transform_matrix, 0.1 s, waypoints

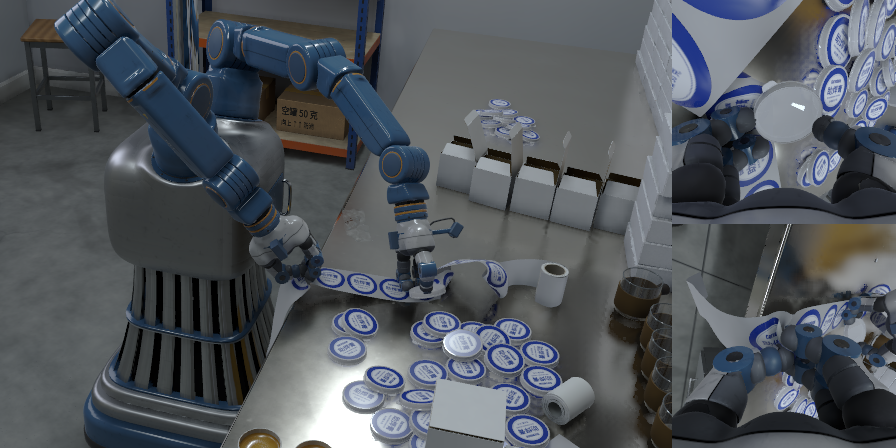R 358 -390 49, 54 23 -81, 75 31 59, 0, tips 0 -3 104, 17 6 111, -16 9 113. L 562 -343 33, 31 -48 -82, 29 -77 57, 44, tips 0 37 108, 14 -33 109, -18 -26 107. Camera 639 -1519 803, -17 85 -49, 97 23 6
right matrix: -0.380 0.751 0.540 0.358 0.925 0.306 0.226 -0.390 0.005 0.586 -0.811 0.049; gripper: 0.000; thumb: 0.000 -0.003 0.104; index: 0.017 0.006 0.111; middle: -0.016 0.009 0.113
left matrix: 0.907 0.291 0.305 0.562 0.411 -0.772 -0.485 -0.343 0.095 0.565 -0.820 0.033; gripper: 0.044; thumb: 0.000 0.037 0.108; index: 0.014 -0.033 0.109; middle: -0.018 -0.026 0.107

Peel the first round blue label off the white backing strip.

right matrix: -0.372 0.734 0.569 0.353 0.928 0.295 0.227 -0.394 -0.001 0.612 -0.791 0.052; thumb: 0.000 0.006 0.095; index: 0.016 -0.005 0.101; middle: -0.015 -0.006 0.100
left matrix: 0.909 0.285 0.304 0.564 0.406 -0.770 -0.492 -0.342 0.094 0.571 -0.816 0.025; gripper: 0.030; thumb: 0.000 0.029 0.105; index: 0.016 -0.027 0.107; middle: -0.016 -0.025 0.107
